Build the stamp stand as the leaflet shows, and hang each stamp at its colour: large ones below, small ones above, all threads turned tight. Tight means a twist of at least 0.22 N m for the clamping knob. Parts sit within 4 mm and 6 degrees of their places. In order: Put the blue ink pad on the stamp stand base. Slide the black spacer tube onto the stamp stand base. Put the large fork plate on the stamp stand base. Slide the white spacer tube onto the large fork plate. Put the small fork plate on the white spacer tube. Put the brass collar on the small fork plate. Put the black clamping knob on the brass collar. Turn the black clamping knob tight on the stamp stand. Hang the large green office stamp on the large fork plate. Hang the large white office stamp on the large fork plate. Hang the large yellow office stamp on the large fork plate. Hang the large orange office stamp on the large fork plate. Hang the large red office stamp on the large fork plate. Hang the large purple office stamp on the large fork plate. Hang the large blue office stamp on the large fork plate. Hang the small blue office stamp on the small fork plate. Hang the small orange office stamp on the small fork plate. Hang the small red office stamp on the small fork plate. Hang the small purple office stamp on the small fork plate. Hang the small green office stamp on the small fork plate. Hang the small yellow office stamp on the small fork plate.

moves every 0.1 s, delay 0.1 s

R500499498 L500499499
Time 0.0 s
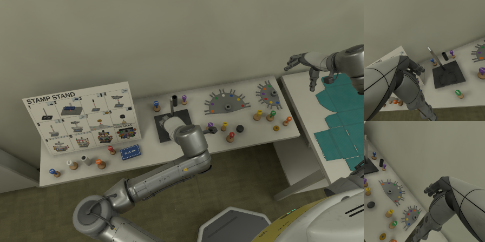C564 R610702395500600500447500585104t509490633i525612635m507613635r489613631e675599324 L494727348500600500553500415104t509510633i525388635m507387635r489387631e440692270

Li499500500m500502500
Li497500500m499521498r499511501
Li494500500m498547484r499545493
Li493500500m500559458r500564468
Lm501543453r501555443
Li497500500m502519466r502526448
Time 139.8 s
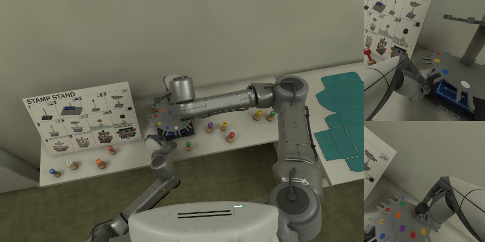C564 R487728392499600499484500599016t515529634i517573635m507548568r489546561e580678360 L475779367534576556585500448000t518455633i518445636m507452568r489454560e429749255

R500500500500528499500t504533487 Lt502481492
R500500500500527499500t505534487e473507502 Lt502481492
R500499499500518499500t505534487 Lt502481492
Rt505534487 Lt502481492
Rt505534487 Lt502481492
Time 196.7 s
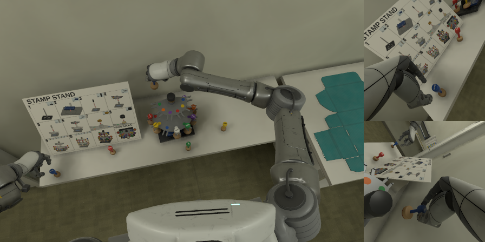C564 R466722409474586543404479484010t515531634i517566635m507548568r489546560e583687356 L356765328500600500472500404019t514474634i517425636m507454580r489456571e351652243

R482494465500505500500
R482496464500505500500
R482497464500506500500
R482497464500506500500
R481498464501505500500
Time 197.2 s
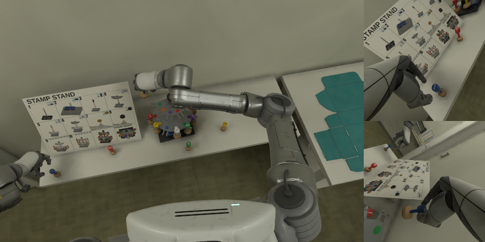C564 R458720393478587545402479493010t515531634i517566635m507548568r489546560e576698353 L356765328500600500472500404019t514474634i517425636m507454580r489456571e351652243

R483499464501505500500
R489504464500506500500
R498510466500507500500
R509519471500507500500
R519525475500507500500
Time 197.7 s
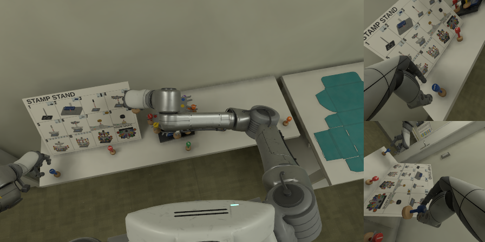C564 R452722376483586548402479503010t515531634i517566635m507548568r489546560e570710346 L356765328500600500472500404019t514474634i517425636m507454580r489456571e351652243

R526533473500508500500
R530537471500509500500
R529537471500509500500e519533465
R526533474500509500500t502514496i501490497m500501499e517527467
R523530477500508499500
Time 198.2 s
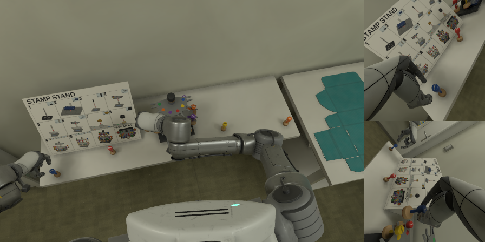C564 R465739363490586549404479518010t515531634i517566635m507548568r489546560e580727330 L356765328500600500472500404019t514474634i517425636m507454580r489456571e351652243

R522528480500507499500
R522529489501505500500
R521529498500504500500
R517525506
R513518509
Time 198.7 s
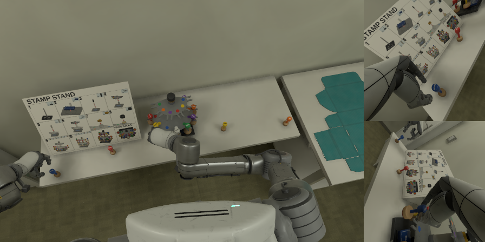C564 R476754357495586550406479527010t515532634i517566635m507549567r489546560e588734317 L356765328500600500472500404019t514474634i517425636m507454580r489456571e351652243

R507510507
hold
hold
hold
R503498505 L506506497
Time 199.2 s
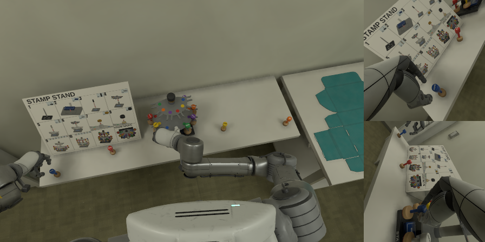C564 R478758360495587550406479527010t515532634i517566635m507549567r489546560e590734316 L356765328500600500472500404019t514474634i517425636m507454580r489456571e351652243

R505498511 L510512496t500498500i499502500
R507499516 L511516495t501495500i500506500
R506500516t502510498i501491498 L509513496500500500500
R505503512t501503499i501497499 L507508497t501495500i501506500
R504505507t500499500i500500499 L504502499t500496500i500506500
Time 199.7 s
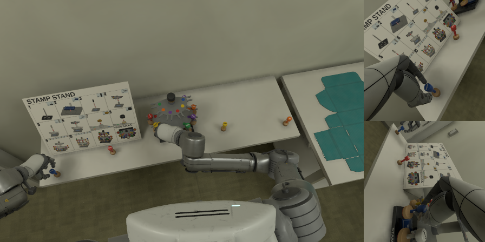C564 R480759367495587550406479527010t515532634i516567636m507549567r489546560e592731319 L360771326500600500472500404011t515469634i517430636m507454580r489456571e351660240

R503504502i500500499 Lt500496500i500506500
Rt500499500i500501500 Lt500496500i500506500
Rt500499500i500501500 Lt500498500i500504499
R500499498t500497500i500503500 L501497499t500493498i501508497m500500498r500500499
R498494492t499495500i499505500m500498503r500499503 L504490500t501488496i502512495m500500496r500500497
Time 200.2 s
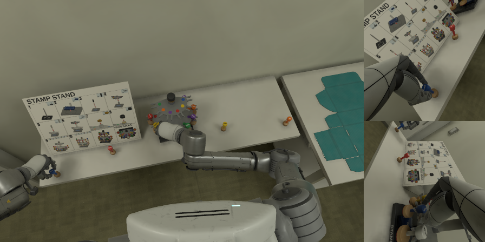C564 R481760367495587550406479527013t515530634i517569635m507549567r489546560e592731319 L360771326500600500472500404008t515468635i517435636m507453580r489456571e351660240

R498488484t500497500i500503500m500499505r500498505 L510481501t501487496
R504483478500501500500t500497500i500504500r500499506e501501499 L527478504500502500500t501486496i502512496m500500497r500500497
R515481477499503500500t500499500m500500503r500499506 L544480507500504500500t501487496m500500497r500500497
R533482480497507500500m500497505r500499505 L556482509500505500500t501487496m500500497r500500497
R548484485495510500500m500498505r500499504 L560482511500505500500t501487496m500500497r500500497
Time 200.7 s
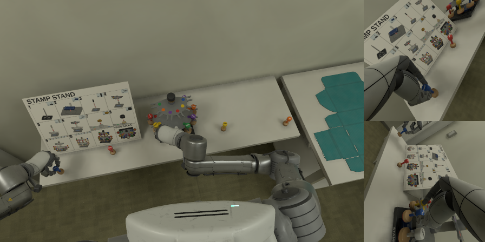C564 R484753359496587549407479530019t514526634i517575635m507548573r489544568e596732316 L372763329500600500469500405006t516467634i517435635m507453575r489456566e351658239

R558488492494511501500t500501500m500499504 L561482511500505500500t501488497i502513496m500500497r500499497
R562492499494511501500m500500502e548483481 L561482511500505499500t501488497m500500497r500499497
R563497507494511501500m500500502r500500501e549478481 L560482511500505499500t501488497m500500497r500499497
R562501512494512502500e548475480 L560482511500505499500t501487496m500500497e503514526
R561503515494512502500m500501502 L560482511500505500500t501487496m500499497r500499498e504514530
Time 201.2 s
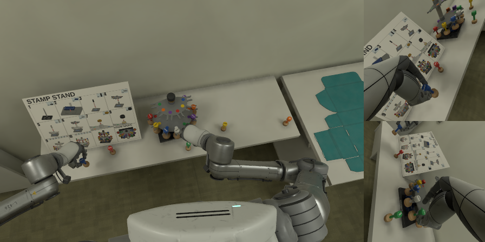C564 R513749357503592540415481549018t515526634i517575635m507545578r489543571e620723305 L402754335500600500461500408007t516467634i517435635m507453570r489455562e351664247

R561503516495512502500 L560483511500505500500t501487496e506517534
R562503517495511502500 L560483511500505500500t501488497m500499499r500498499e509521537
R561504516495511502500m499501501 L560483510500505499500t501488497e511521539
R561503516495511503500 L560482510500505499500t501487497e515519544
R561504516495511503500 L560482511501505500500t501487496e519517549
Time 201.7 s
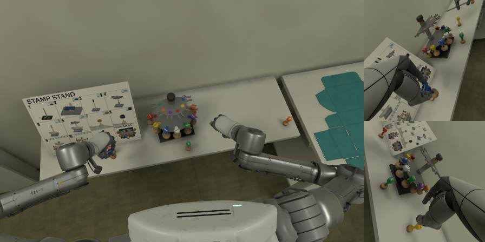C564 R544751366505595530427484566018t515526634i517575635m507547580r489543571e641706294 L433746341501600499453500412007t516467634i517435635m507452568r489453560e356674265

R560503517495511502500 L560482511501505500500t501487496
R560503517495512502500 L560482511500505500500t501487496
R560503516495512502500 L559483511500504500500t501488497
R560503516495511502500 L559483510500504500500t501488497
R560503516495511502500 L559482510500505500500t501488497e538506552
